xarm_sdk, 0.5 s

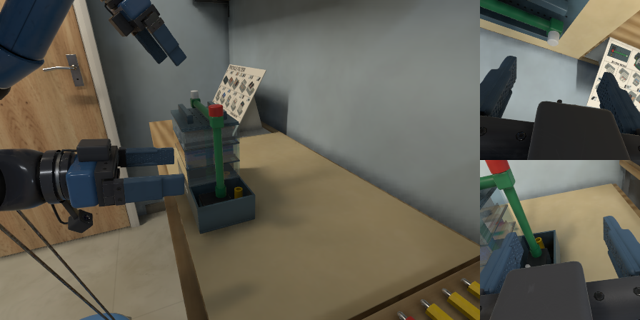R 393 -71 180, 99 0 -12, 0 -100 0, 94. L 438 176 331, 56 16 -82, -26 96 1, 94. Base. Camera 373 -419 347, 33 85 -42, 93 -37 -2
right.set_servo_cartesian([392.7, -70.7, 180.3, 179.3, -83.0, 0.6])
right.set_gripper_position(847)
left.set_servo_cartesian([438.4, 176.4, 331.3, 179.5, 35.3, -165.0])
left.set_gripper_position(848)
base.move(0.0, 0.0, 0.0)

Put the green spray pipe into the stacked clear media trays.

finish()
